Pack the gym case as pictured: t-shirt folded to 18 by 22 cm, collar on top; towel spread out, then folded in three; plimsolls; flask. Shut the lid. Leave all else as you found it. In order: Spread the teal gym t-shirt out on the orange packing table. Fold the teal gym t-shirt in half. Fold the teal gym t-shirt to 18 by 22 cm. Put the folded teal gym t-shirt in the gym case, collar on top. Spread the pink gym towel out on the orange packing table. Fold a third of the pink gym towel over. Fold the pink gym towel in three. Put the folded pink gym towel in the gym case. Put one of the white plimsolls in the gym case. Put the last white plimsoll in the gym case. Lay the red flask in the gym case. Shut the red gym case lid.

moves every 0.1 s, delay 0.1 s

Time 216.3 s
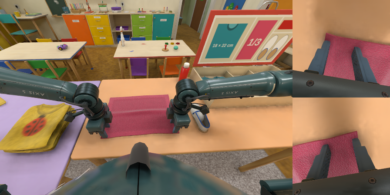C544 R533609310500600498506498400039e605537298 L457609305500600499495501600039e393519287 E497545

R500501496 L501501496
R500500497 L501500497
R500497497500500500500 L500497497
R500493497501500500500 L500493498
R500489498 L500489498501500500500e500491496
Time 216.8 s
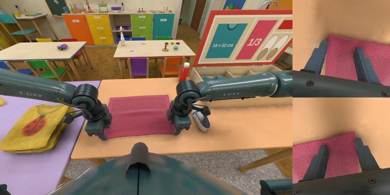C544 R533608308500600499506499400046e606536297 L457608303500600499495501600046e393519287 E497545

R500485499501500500500 L500485499
R500483501 L500483500501500501500
R500483502500500500497 L500483502501500500497
R500481505 L500482505500500500500
R499480507 L500480506
